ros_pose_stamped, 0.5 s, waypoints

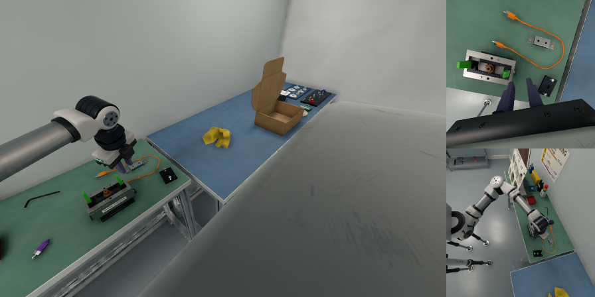R 729 -151 141, 25 -3 -97, 39 -91 13, 24. Base. Camera 226 -65 539, 50 -59 -64, -76 -65 0
pose: {position: {x: 0.7285, y: -0.1512, z: 0.1406}, orientation: {x: 0.969, y: 0.209, z: 0.122, w: 0.043}}
gripper: {position: 0.0244}
base: {forward: 0.0000, left: 0.0000, turn_left: 0.000}

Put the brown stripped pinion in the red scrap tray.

pose: {position: {x: 0.7422, y: -0.0753, z: 0.1318}, orientation: {x: 0.983, y: 0.033, z: 0.177, w: 0.031}}
